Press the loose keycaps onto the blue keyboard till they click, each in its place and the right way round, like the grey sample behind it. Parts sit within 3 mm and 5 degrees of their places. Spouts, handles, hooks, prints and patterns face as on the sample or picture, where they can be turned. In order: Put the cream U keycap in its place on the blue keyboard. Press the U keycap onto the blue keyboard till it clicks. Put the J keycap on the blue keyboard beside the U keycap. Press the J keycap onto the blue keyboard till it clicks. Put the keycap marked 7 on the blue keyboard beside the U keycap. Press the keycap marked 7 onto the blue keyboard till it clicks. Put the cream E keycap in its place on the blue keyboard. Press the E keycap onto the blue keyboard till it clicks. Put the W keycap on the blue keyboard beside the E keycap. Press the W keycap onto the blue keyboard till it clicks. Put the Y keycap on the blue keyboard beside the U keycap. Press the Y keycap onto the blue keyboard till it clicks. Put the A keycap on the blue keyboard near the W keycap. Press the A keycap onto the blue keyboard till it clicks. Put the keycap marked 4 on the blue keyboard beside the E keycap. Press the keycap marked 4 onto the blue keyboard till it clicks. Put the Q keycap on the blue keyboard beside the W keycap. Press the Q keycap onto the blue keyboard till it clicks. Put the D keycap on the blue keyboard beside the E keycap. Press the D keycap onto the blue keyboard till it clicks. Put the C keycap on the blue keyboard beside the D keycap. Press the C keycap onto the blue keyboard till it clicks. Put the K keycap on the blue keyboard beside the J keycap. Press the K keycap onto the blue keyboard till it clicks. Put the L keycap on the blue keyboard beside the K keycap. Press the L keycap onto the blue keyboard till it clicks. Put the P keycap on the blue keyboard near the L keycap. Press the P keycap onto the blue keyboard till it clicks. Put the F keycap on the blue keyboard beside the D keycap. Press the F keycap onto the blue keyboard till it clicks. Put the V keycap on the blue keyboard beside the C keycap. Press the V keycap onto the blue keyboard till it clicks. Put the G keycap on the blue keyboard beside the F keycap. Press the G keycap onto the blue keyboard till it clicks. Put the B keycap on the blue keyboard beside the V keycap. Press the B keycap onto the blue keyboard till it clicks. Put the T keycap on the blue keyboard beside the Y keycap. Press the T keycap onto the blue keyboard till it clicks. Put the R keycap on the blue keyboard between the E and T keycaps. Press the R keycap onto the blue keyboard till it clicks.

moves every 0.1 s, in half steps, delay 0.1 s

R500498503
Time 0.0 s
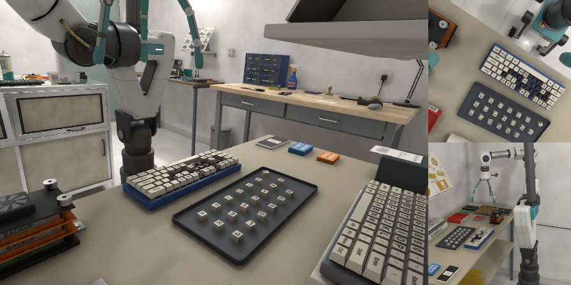C519 R471503375500600500565500576175t500404700i583548700m417548700e382431370

B500504500
B500514500
B500528500
B500542500
B500553500
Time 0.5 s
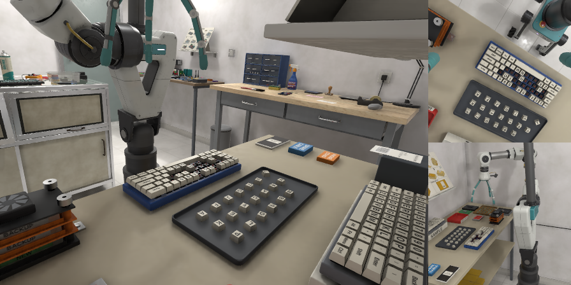C519 R478504383500600501565499576175t500404700i583548700m417548700e389430377

B500561500
B500565500
B500566500
R496498498 B500563500
B500558500
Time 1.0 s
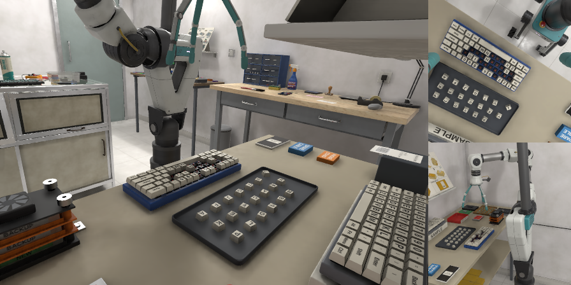C519 R499503408500600500565500576175t500404700i583548700m417548700e410430402

B500549500
B500539500
B500526500
B500512500
hold
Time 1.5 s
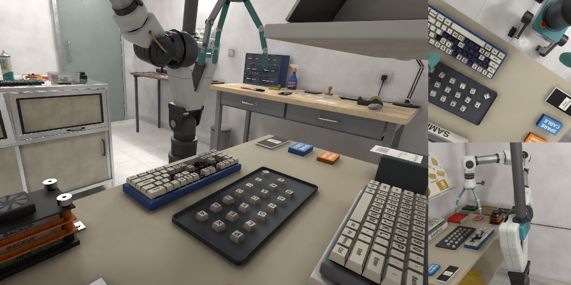C519 R510503422499600500565500576175t500404700i583548700m417548700e420431415

hold
hold
hold
hold
hold
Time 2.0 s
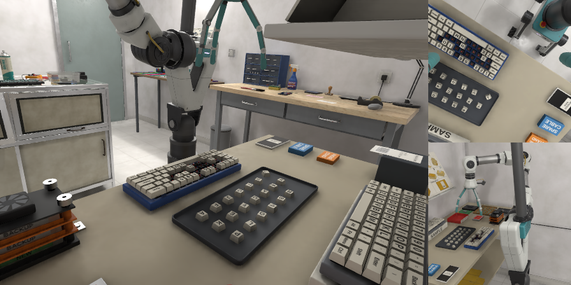C519 R509503420500600501565499576175t500404700i583548700m417548700e420431415

hold
hold
hold
hold
R500498503t500505500i496498500m504498500
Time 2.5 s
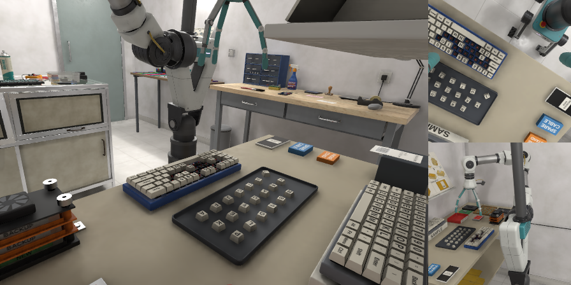C519 R509503421500600501565500576175t500404700i583548700m417548700e420431415

R500498503500498500500t500510500i491495500m509495500
R501498501500494500500t500512500i490494500m510494500
R503498500500490500500t500511500i491494500m509495500
R506498497500486500500t500511500i491495500m509495500
R509498495500484500500t500511500i490495500m509495500
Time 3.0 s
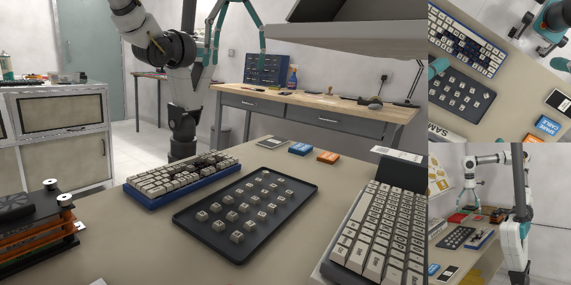C519 R510503420500600501560499580142t500423700i567539700m432539700e421431415

R509498492500482500500t500511500i490495500m509495500
R512498489499482499500t500511500i491494500m509494500
R513498488499480499500t500511500i491494500m510494500
R516496485499480499500t500511500i490494500m510494500
R518496484499480501500t500511500i490495500m510495500
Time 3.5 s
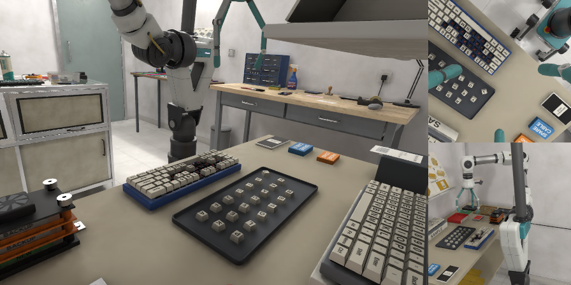C519 R513503417500600501548499588107t500441700i552530700m448530700e423432413

R519498480499482501500t500511500i490495500m510495500
R521500478500482500500t500511500i490494500m510494500
R521504478500480500500t500512500i490494500m510494500
R522508477500480500500t500512500i490494500m510494500
R522516477499480499500t500512500i490494500m510494500
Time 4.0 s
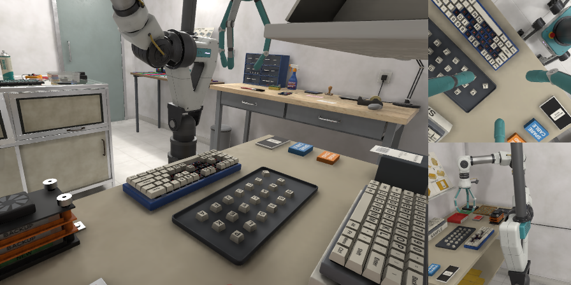C519 R516504412500600501537499593074t500458700i538522700m462522700e427432411

R524526476499480499500t500512500i489494500m511494500
R522536477499480499500t500513500i489494500m511494500e517524474
R522546477500480500500t500513500i489494500m511494500e520526471
R524556476500482500500t500506500i489494500m511494500e521528470
R524566476500482500500t500506500i495497500m505497500e523530471
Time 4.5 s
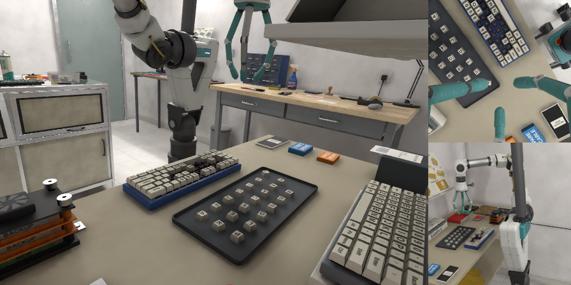C519 R521512406500600501523499597035t500478700i521512700m479513700e432436406

R524574476499482499500i495497500m505497500e523532471
R522580477499480499500t500508498i493496498m507496498e523534471
R521586476499480499500t500501500i498499500m502498500e524536470
R520590477499480499500t500499500e527536470
R522592477499480499500e530538470
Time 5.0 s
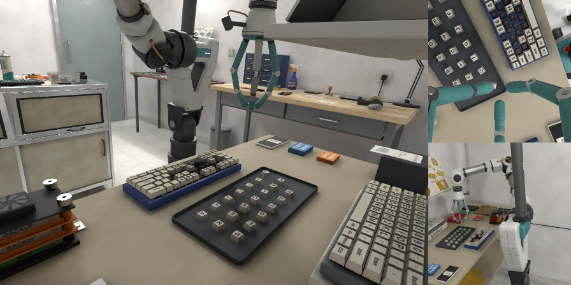C519 R526530400500600501509499600023t500482699i515509699m484509699e438442401

R521590478499480499500e531538472
R519588480499480499500e531538475
R516584482499482499500e530538476
R516578485500482500500e528538477
R513570488500480500500
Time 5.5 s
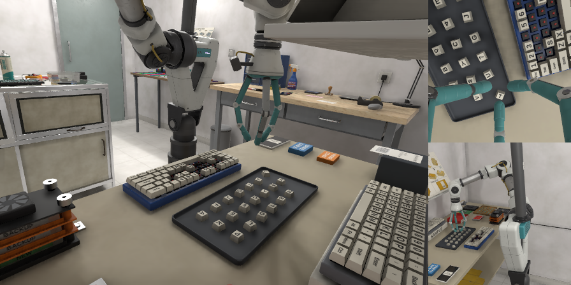C519 R530549396500600500495500600025t500481699i516510700m484509700e445449396

R512564489500480500500
R509554492499480499500
R507544493499482499500
R506532497499484499500
R504524499499486499500
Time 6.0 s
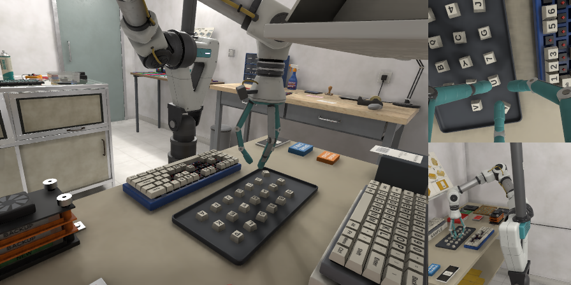C519 R532560393500600500482500598025t500481699i516510700m484509700e449454393

R501514501
R500508503500494500500
hold
hold
hold
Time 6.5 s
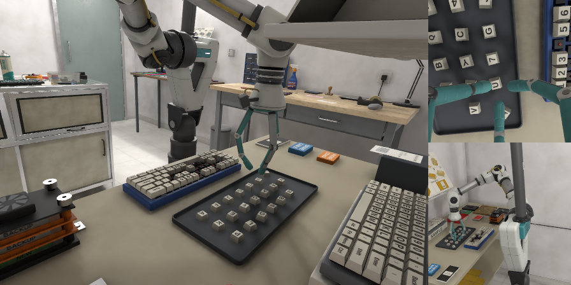C519 R532563393500600501477500597025t500481699i516510700m484509700e450455392

hold
hold
R500496503
R500494506
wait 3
R503510494
R505524487
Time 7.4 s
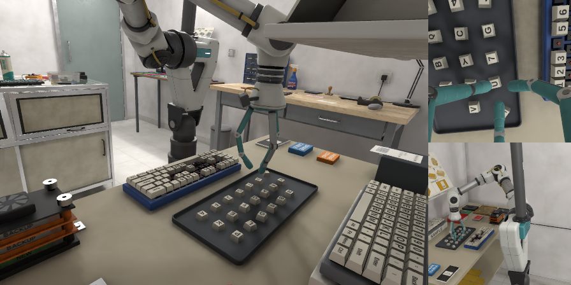C519 R532563393500600500477500597025t500481699i516510700m484509700e450455393

R505534487
R503534492
R501526499
R501516501
R500508503
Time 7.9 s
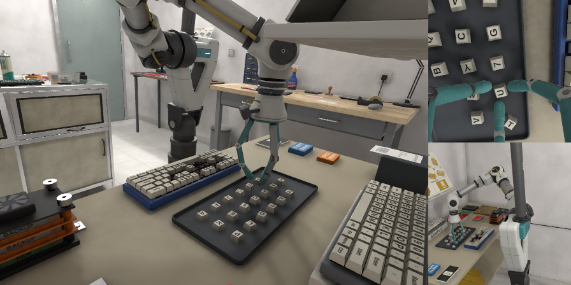C519 R533569391500600501477500597025t500481699i516510700m484509700e452457391

hold
hold
Rt500503500i497498500m503499500
Rt500505500i495497500m505498500
Rm505497500
Rt500505500i495497500m505497500
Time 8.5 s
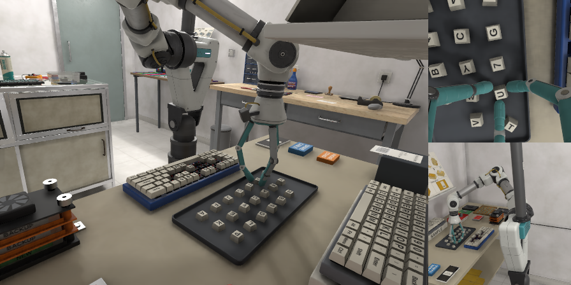C519 R533570391500600500477500597017t500485699i513508700m487508700e453457391

Rt500501500i498499499m502499499
Ri498498499
Rt500501499
R500494503i498499499
R500486503
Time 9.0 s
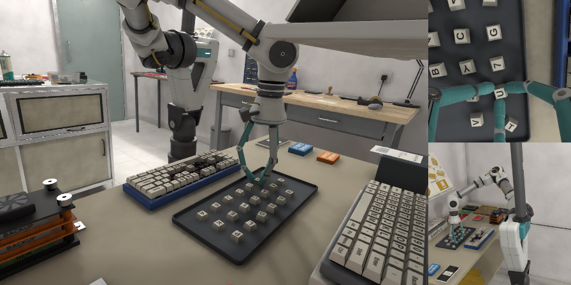C519 R533570391500600500477500597016t500485700i512507700m488507700e453457391

R497472503
R491458502e476496500
R470450500500504500500
R444448497500508500500
R407460493499512501500
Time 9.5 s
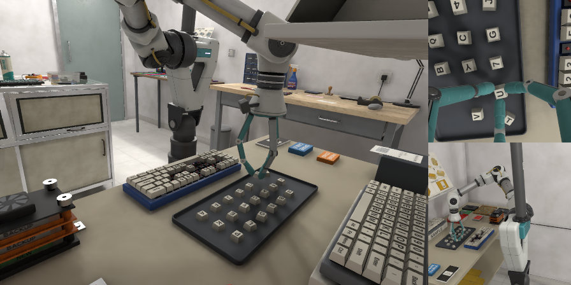C519 R531563391500600500478500598016t500485699i512507700m488507700e446455392

R380474490499514501500
R362490487499516501500e350544507
R360500489500518500500
R370508491501518501500m502498500
R390508492501516501500
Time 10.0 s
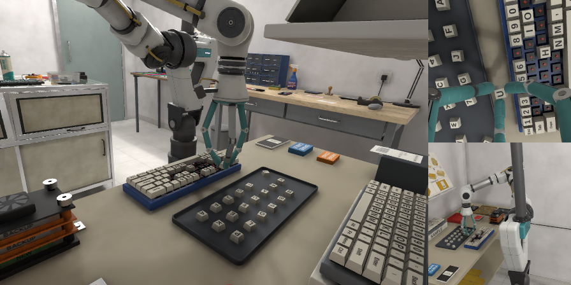C519 R505560388501600500489500599016t500485699i512507700m488507700e416464395

R424506496500512503500
R456502499m502499499
R481500503
hold
Ri499499500
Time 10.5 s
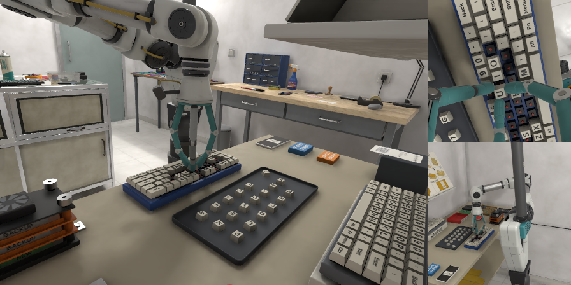C519 R492561388501600500495500600016t500485699i512507699m488507700e405472397

hold
hold
R499502499
R499504499500498500500
R497504500i498498499
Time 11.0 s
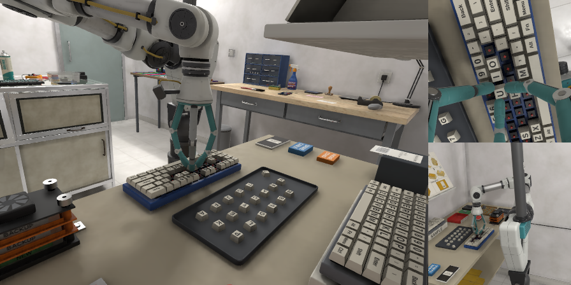C519 R492561387500600500495500600016t500485699i512507700m488507700e405472397

R499502501i498499500
Rt500501500i499500500m501500500
Rt500499500i501501500m499500500
Rt500498500m499501500
Rt500497500i502501500m498501500
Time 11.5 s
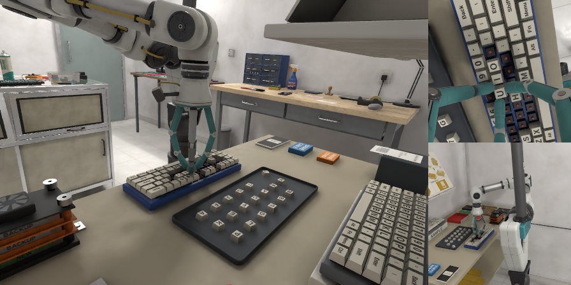C519 R492562387500600500495500600017t500485699i513508700m487507700e405473397

Rt500497500i504502500m497502500
Rt500499500i503502500
hold
R500496503
R500492503
R500488503
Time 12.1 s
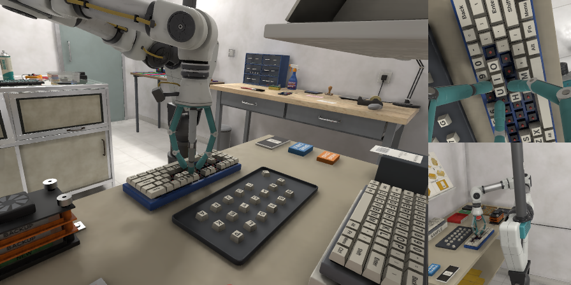C519 R492562387500600500495500600024t500482699i516510700m484509700e405473397

hold
hold
hold
hold
R503498503t500505500i495497500m505497500
R504498504
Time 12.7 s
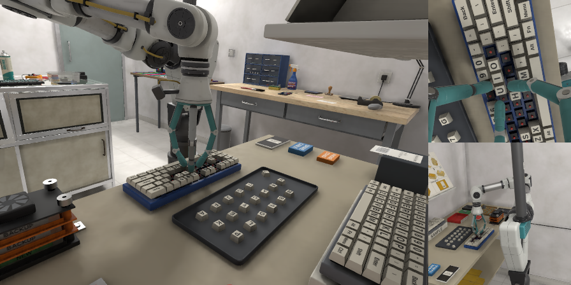C519 R492561387500600500495500600022t500483699i515509700m485509700e405472397

Rt500505500i495497500m505497500
R503498506t500505500i495497499m505497499
Rt500505500i495497500m505497500
R501500504t500505500i495497500m505497500
R500504503t500505500i496497500m504498500
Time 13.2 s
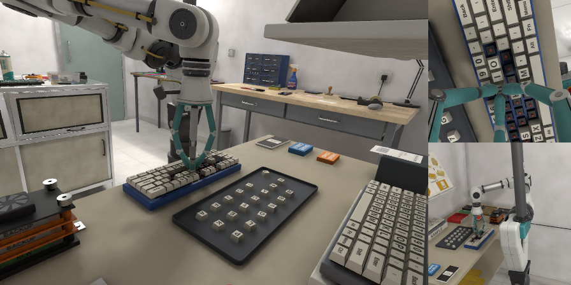C519 R492561387500600500495500600002t500493699i506504700m494504700e405472397

R500508503t500505500i495497500m505497500
R500516503t500501499i497498499m503498499
R500520503t500502499i496498499m504498499
R500528503t500503499i496498499m504498499
R499534501
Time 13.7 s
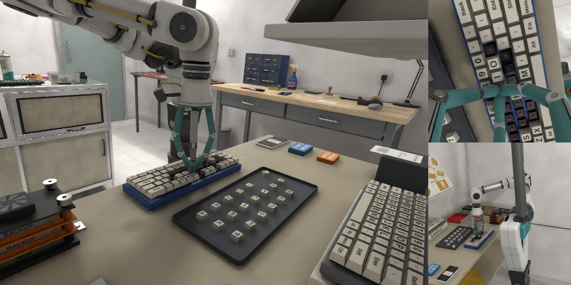C519 R492563388500600500495500600000t500494699i505502699m495502699e406472397

hold
hold
hold
R499510501
R500490500
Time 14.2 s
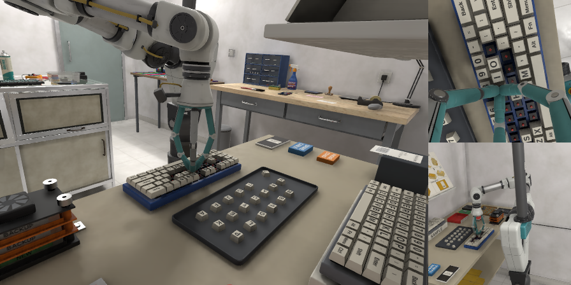C519 R492563388500600499495501600000t500494699i505502699m495502699e406471397

R506484495t500499500i500501500m499501500
R515482487t500492500i506504500m493504500
R535484471500504500500t500488499i510506499m489506499
R558490453499508499500t500490500i510506500e564464485
R577502436499510499500e589462479
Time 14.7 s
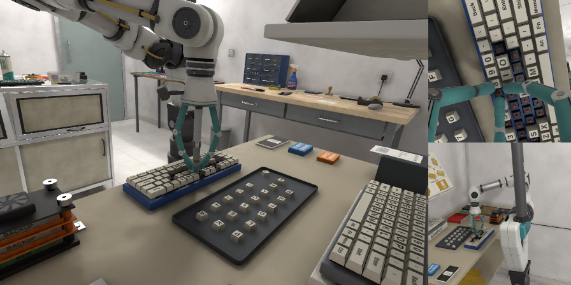C519 R499560381500600500497500600023t500482699i515509699m485509699e412466395

R584516432499510499500e597474477
R578524434499510499500e596484478
R568526444499510499500e580496481
R544520463499508499500
R524512481499506499500
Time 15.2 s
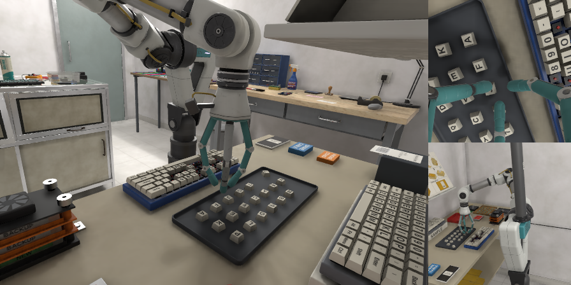C519 R512565369499600500504500600025t500482699i516509700m484509699e431462391

hold
hold
hold
hold
R499508501
R500518500
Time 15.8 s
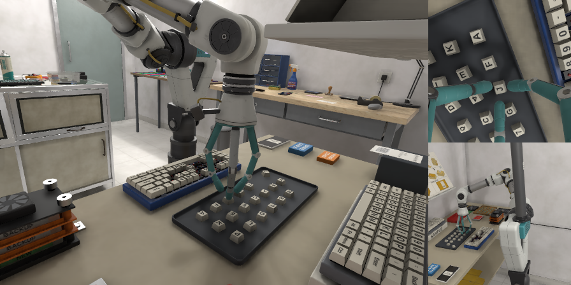C519 R513566368500600500505500600025t500482699i516509700m484509699e432462391

R500522500
R500518500
hold
R498502504
hold
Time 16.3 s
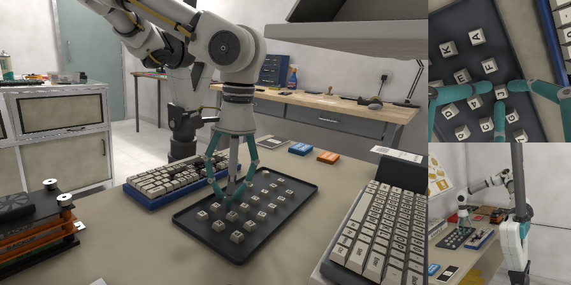C519 R513570368500600500505500600025t500482699i516509700m484509699e433463390

Rt500505500i495497500m504498500
hold
Rt500505500m504498500
Rt500501500i495497500m504498500
Rt500501499i498499499m501499499
hold
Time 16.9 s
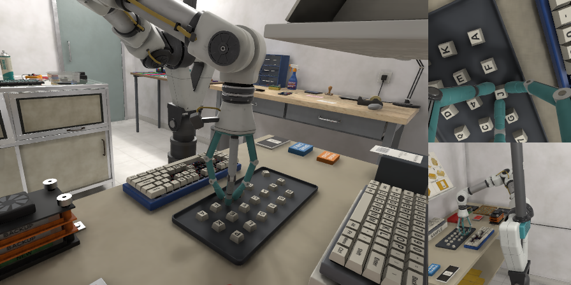C519 R513570368500600500505500600016t500486700i512507700m487508700e433463390

R500494503t500502499
R500490503
R498478504
R497464506t500501500
R481454517500498500500
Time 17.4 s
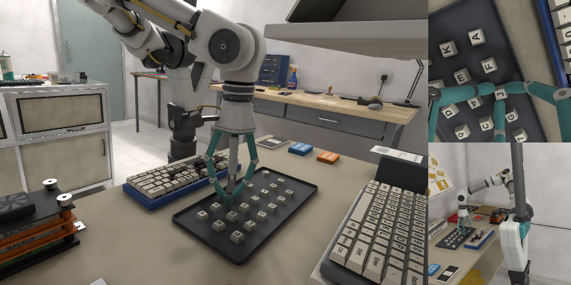C519 R513568368500600500505500600016t500486699i512507699m487508699e432462391

R460450536500496500500
R432456559500494500500e410516517
R408470578500492500500
R397486586501490501500
R398498584501488501500
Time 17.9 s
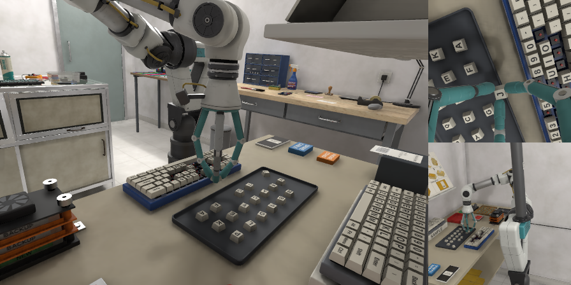C519 R499560379501600500501500600016t500486699i512507699m487508699e413466395

R419502571501490501500
R446504551501492501500
R472502531
hold
hold
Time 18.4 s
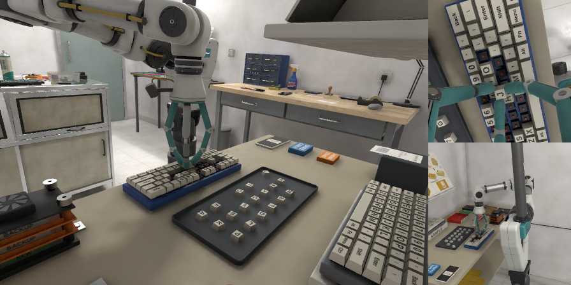C519 R488561389501600500495500600016t500486699i512507699m487508699e400477398

hold
hold
hold
R497502500
R494506500500498500500
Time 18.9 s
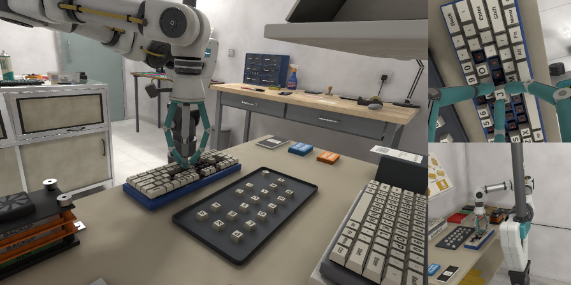C519 R488561389500600500495500600016t500486699i512507699m487508699e400477398

R496508501
R497504503i499499500
Rt500501500i500499500m501500500
Rt500499500i501500500m499500500
Rt500498500i501501500m498501500
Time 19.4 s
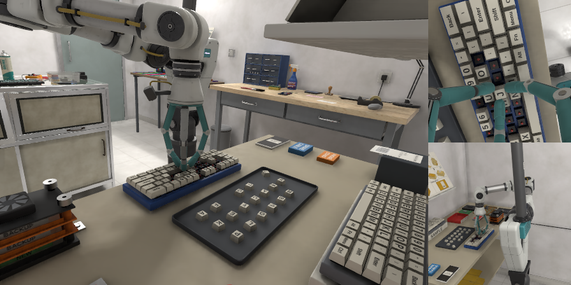C519 R487562389500600501494499600017t500485699i513507700m487508699e399479398

Rt500497500i502501500
Rt500497500i503502500m498501500
hold
hold
hold
R500492503
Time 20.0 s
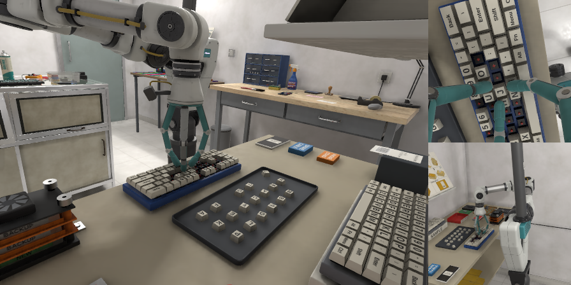C519 R487562389500600501494499600024t500482699i516509700m484509699e399479398

R500490503
R500488503
hold
hold
hold
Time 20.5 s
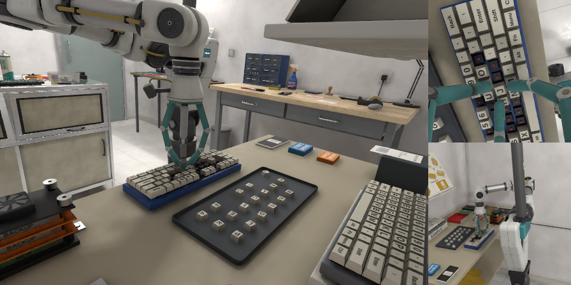C519 R487561389500600501494499600024t500482699i516509700m484509699e399479399

R504500504t500503500i497499500m502499500
R505500506t500505500i495497500m504498500
R505500506t500505500
Rt500505500i495497500m504498500
R500500503t500505500i495497500m503498500
R500500503t500505500i495497500m503498500
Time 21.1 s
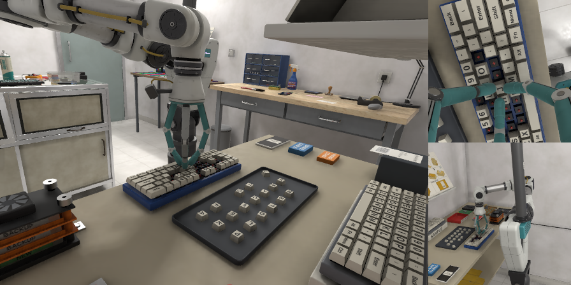C519 R488561390500600501494499600009t500489699i509505700m489506699e400477398

R500502503t500505500i495497500m503498500
R500502503t500505500i495497500m503498500
R500504503497506500500t500505500m504498500e496520498
R500502503499510499500e497518500
R501502504500514500500m504498500
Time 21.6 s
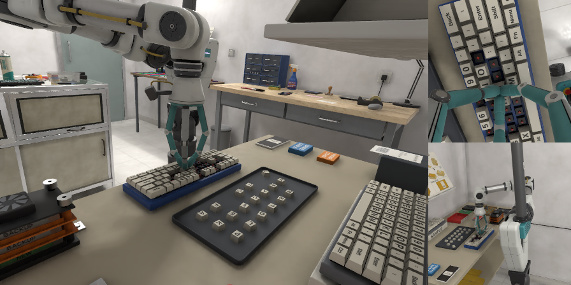C519 R488562390500600500498500600000t500495700i505503700m493504700e400479398

R500504503500512500500m504498500
R500512503500510500500i497498499m501499500
R500520503t500504499i496497499m502499499
R500528503
R500536503
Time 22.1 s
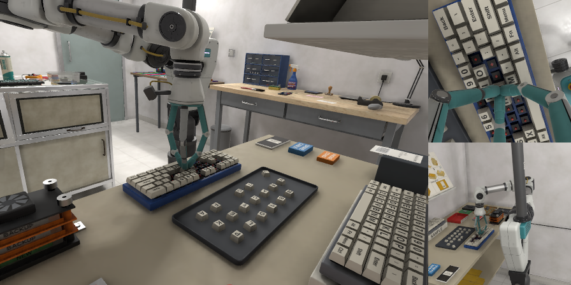C519 R488562390501600500503500600000t500495700i505503700m494504700e400478398

Ri496497499
R500534503
hold
R500534503
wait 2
R500512503
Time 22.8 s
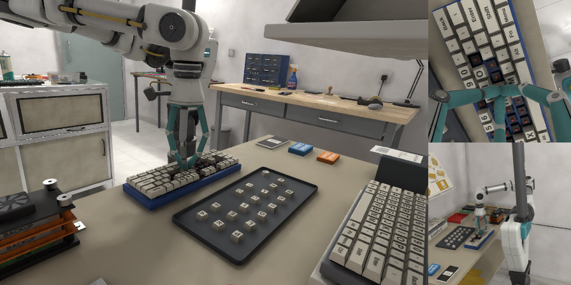C519 R488563390501600499503501600000t500495699i505503699m494504699e400478398

R501492501
R508484500t500499500i500499500m499500500
R520480501500496500500t500492500i506503500m494503500
R547476498500492500500t500487500i511505500m491505500
R575480494500488500500t500488500i510506500m491505500
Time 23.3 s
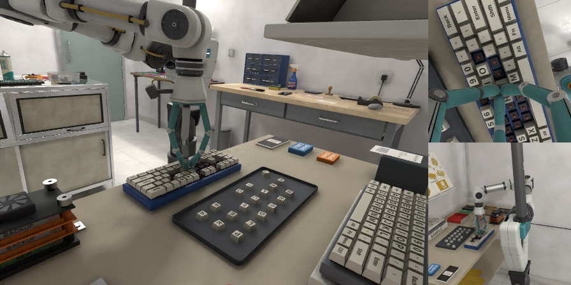C519 R492560389500600500501500600017t500485700i513507700m487508700e403473398

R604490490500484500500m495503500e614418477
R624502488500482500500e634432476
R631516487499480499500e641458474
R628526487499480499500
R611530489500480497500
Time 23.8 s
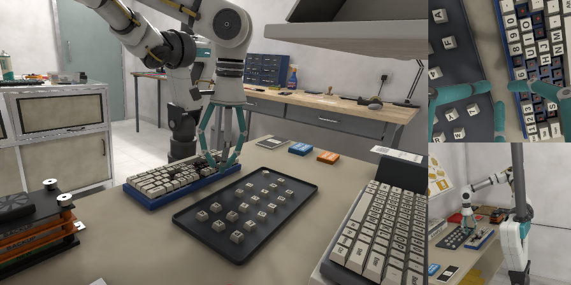C519 R515561385499600500489500599025t500481700i516510700m484509700e432458393

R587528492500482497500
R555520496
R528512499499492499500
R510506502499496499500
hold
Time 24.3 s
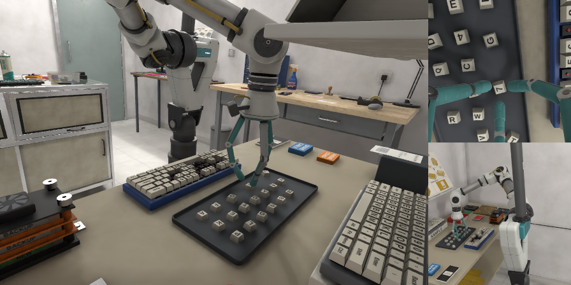C519 R527566384500600500480500598025t500481700i516510700m484509700e445458391

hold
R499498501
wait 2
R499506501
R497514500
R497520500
